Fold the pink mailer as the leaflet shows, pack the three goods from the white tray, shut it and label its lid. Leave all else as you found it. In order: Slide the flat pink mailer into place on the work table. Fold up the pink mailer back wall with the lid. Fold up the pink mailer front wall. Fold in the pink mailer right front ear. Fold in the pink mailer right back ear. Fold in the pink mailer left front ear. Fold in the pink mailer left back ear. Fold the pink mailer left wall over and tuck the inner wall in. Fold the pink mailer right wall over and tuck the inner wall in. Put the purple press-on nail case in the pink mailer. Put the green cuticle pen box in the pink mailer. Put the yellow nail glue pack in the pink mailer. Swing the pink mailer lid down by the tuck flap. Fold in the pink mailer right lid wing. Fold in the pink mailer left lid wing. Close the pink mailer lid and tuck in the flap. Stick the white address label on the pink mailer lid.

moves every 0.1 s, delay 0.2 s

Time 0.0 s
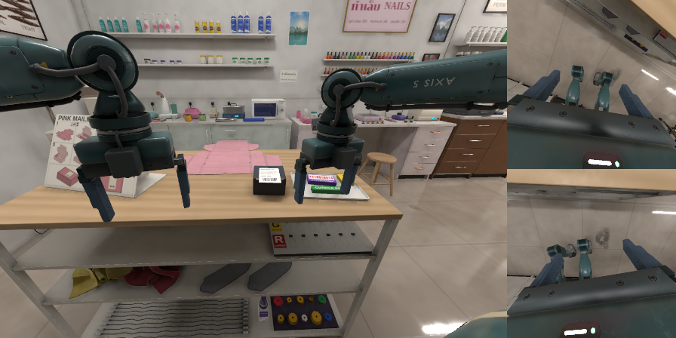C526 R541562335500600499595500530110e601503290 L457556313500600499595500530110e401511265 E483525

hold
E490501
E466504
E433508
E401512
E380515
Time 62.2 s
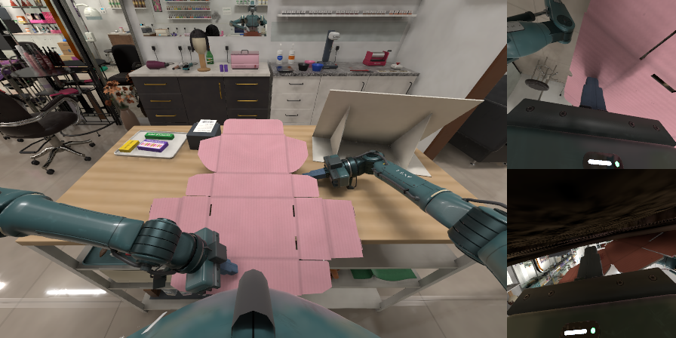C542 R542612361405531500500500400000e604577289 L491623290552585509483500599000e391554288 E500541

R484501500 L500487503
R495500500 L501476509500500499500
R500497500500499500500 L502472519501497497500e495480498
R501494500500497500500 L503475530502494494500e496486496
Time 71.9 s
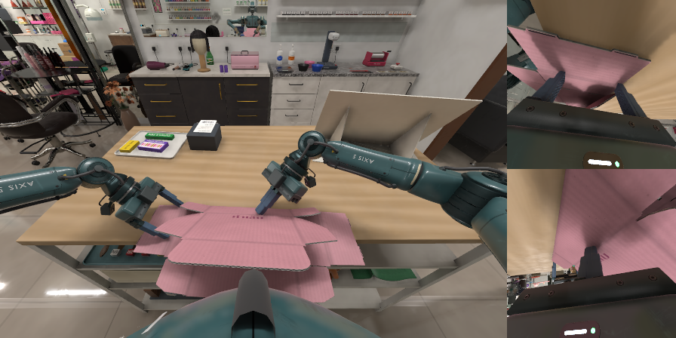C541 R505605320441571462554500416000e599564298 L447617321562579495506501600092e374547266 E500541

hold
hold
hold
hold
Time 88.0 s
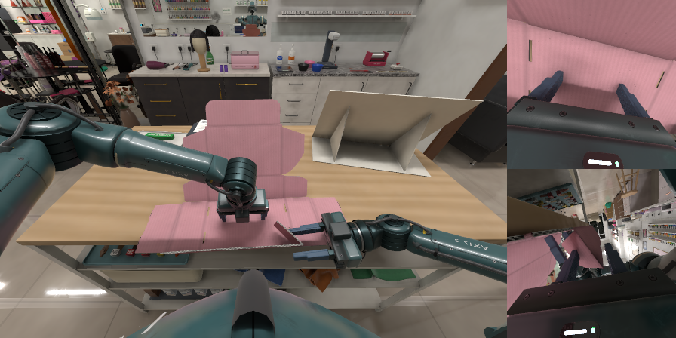C541 R525607299402521497503500400052e631568255 L495618324499597523600500505099e425540309 E500541

R521501502
R525500504
R531500508500500500506
R539500512
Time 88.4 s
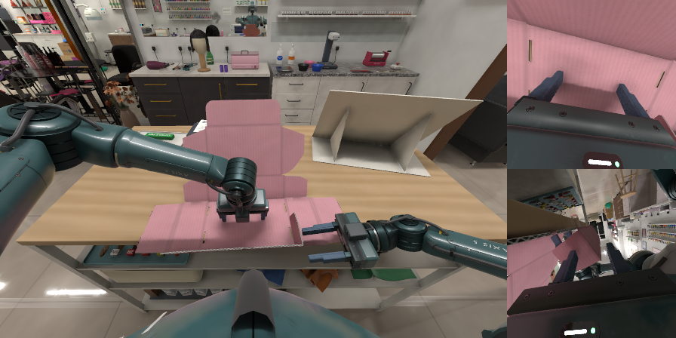C541 R533607300402521497503500400054e633564251 L495618324499597523600500505099e425540309 E500541

R542501517499500500508
R530501531
R515500545e491514524
R505500551e486518533
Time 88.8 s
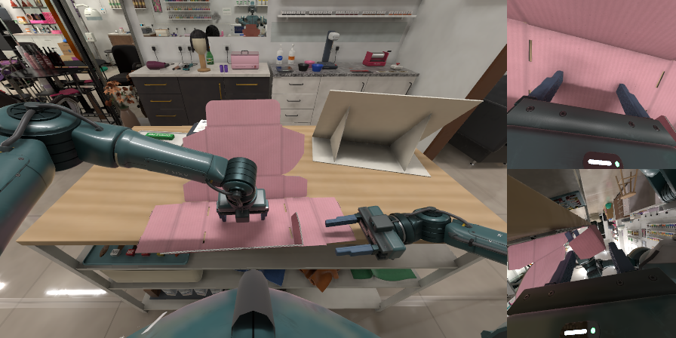C541 R550607306402521498502500400062e634560248 L495618324499597523600500505099e425540309 E500541

R502501553500500500504e483518536
R501501553
R501501552
R501500552
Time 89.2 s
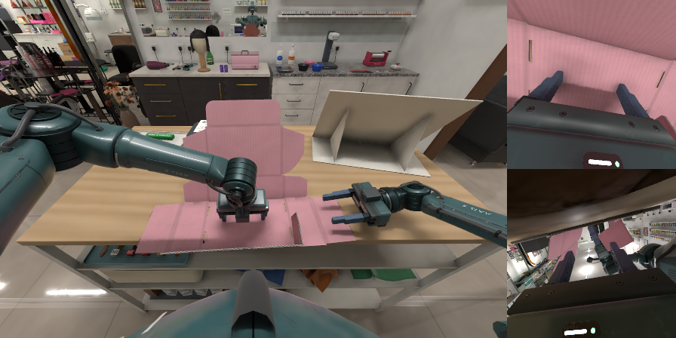C541 R553607328402520497503500400066e629567261 L495618324499597523600500505099e425540309 E500541

R501501552500501499503
R501501549
R501501545
R492501539
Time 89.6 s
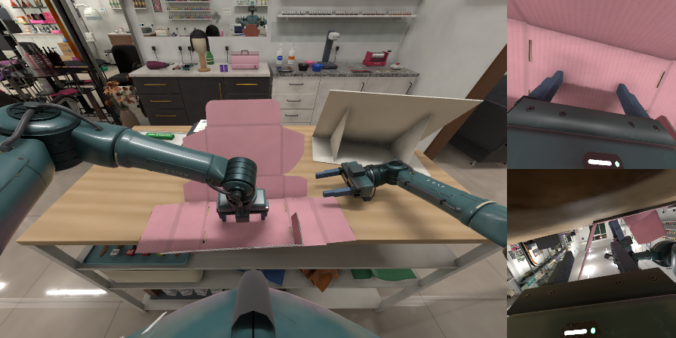C541 R553607350402521497503500400069e617573279 L495618324499597523600500505099e425540309 E500541

R477501531
R468502520
R466502509
R477502502
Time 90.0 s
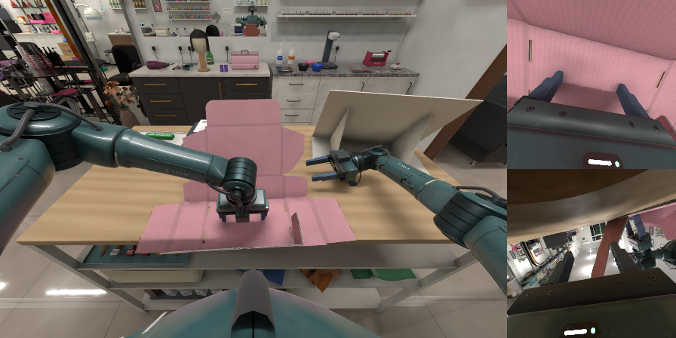C541 R547607365402521497503500400069e599573294 L495618324499597523600500505099e425540309 E500541

R491501500
R499501501
hold
hold
